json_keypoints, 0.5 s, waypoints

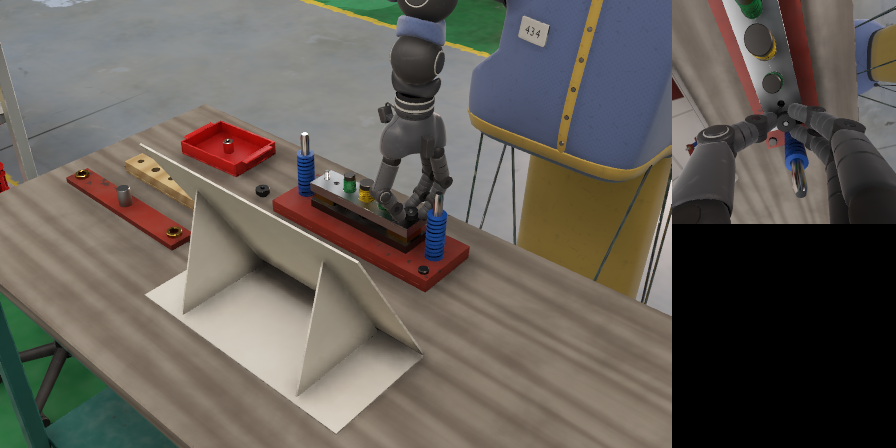R 548 -17 949, -1 0 -100, -95 30 0, 14, tips 0 -19 176, 15 14 177, -15 20 178. Camera 1372 627 1651, -58 -57 -58, -70 72 -1
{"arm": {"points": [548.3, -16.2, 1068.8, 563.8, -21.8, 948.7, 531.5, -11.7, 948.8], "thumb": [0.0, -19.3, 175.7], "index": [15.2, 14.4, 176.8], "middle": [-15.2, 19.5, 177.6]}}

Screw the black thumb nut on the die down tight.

{"arm": {"points": [548.5, -13.6, 1068.8, 571.4, -21.4, 948.7, 524.4, -6.4, 948.9], "thumb": [0.0, -28.4, 176.1], "index": [15.2, 26.2, 177.1], "middle": [-15.2, 26.9, 177.9]}}
